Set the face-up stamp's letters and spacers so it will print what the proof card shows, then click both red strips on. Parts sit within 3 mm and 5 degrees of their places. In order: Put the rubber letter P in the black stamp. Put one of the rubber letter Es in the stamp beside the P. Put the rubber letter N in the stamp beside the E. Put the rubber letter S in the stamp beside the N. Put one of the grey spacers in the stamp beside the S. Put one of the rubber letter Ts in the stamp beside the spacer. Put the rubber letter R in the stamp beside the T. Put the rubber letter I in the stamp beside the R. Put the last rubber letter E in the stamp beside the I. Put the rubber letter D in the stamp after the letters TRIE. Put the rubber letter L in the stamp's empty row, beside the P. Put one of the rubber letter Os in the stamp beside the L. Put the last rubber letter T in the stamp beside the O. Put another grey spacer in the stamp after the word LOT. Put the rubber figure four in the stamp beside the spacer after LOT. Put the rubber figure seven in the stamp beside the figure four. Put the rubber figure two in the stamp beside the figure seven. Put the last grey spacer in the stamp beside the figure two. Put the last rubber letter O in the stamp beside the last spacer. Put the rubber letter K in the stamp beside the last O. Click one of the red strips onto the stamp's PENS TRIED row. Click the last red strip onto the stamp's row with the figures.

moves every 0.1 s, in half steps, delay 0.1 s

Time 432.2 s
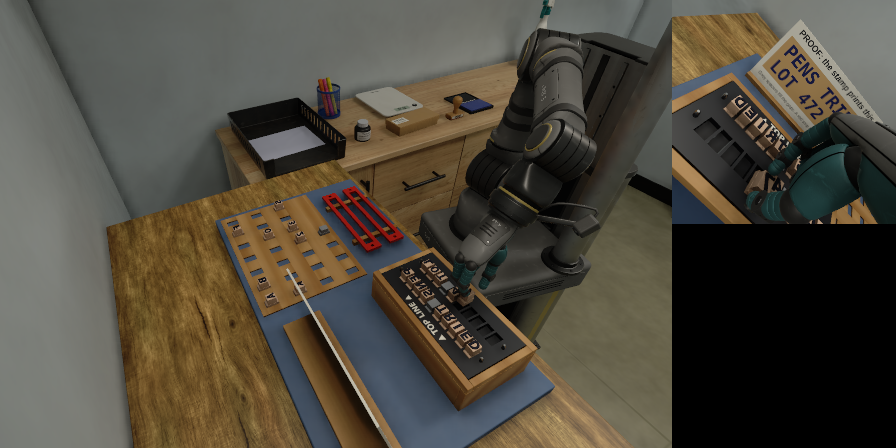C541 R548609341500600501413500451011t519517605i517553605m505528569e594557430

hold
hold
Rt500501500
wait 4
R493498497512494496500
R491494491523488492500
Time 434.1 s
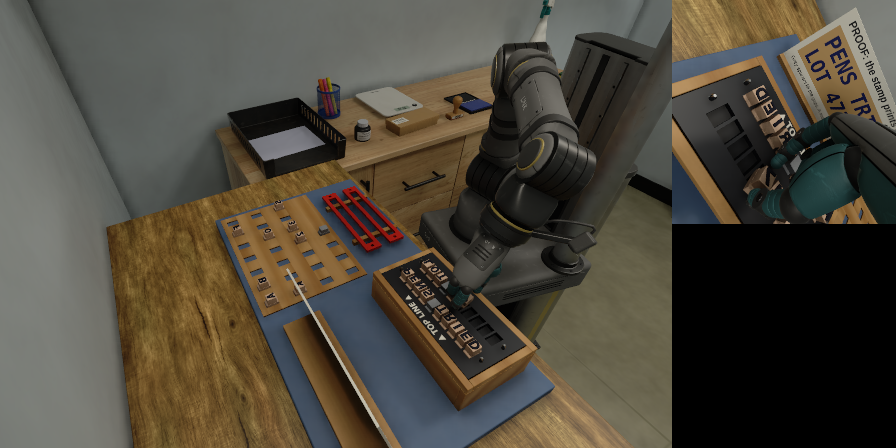C541 R546612339506596528421522443010t519520605i518557605m505528569e579559420

hold
hold
Rt500507500i500494500
hold
hold
hold
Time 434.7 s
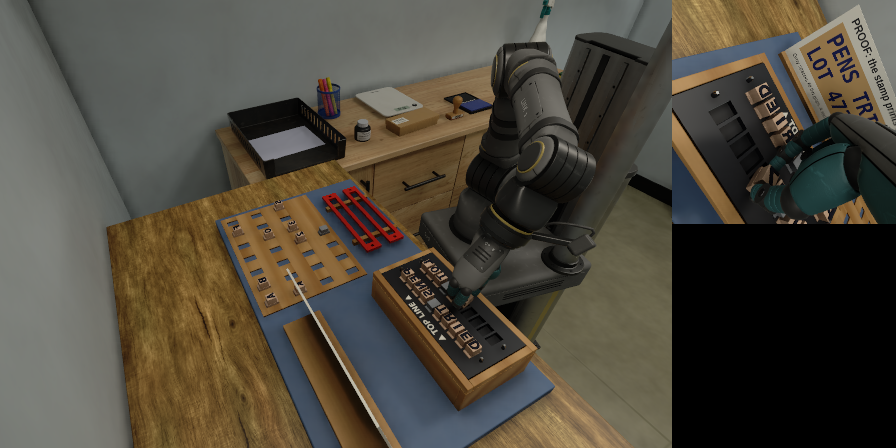C541 R546612340506596529421522443002t519525605i518553605m505528569e579559420

Rt499502500i499498500
Rt499503499i499497500
Rt498504499i499496500
Rt499504498i500495500
Rt499504498i500494499
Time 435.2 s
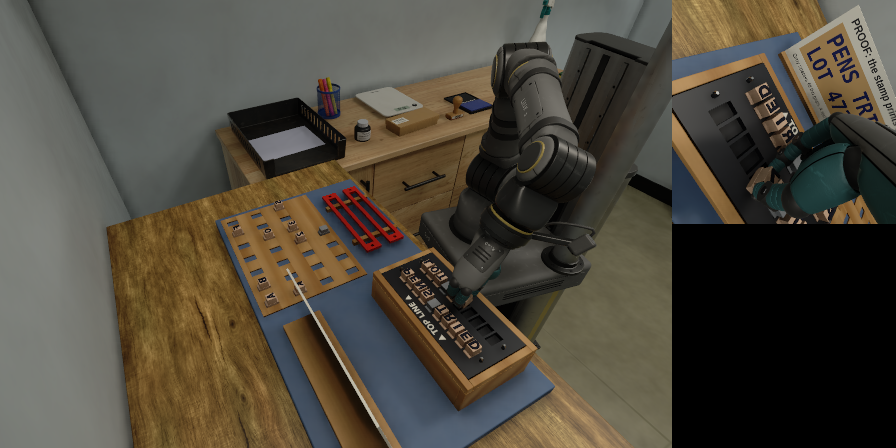C541 R546612339506596529421522443001t518526605i517552606m505528569e579559420

hold
hold
hold
R498492502
R498486502498500500500
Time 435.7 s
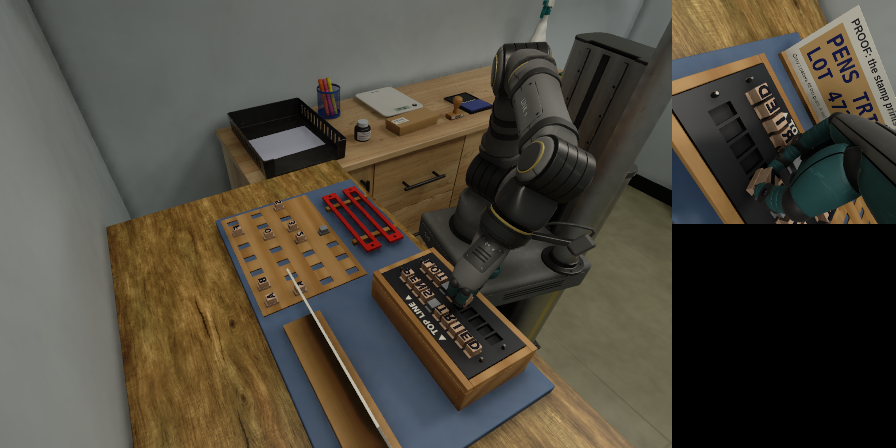C541 R546612339506596529421522443001t518526604i518551606m505528569e579559420

R498484502493504507500
R500486502488508514500
R500490502483512519500
R502492502481512521500
R500496502479514523500
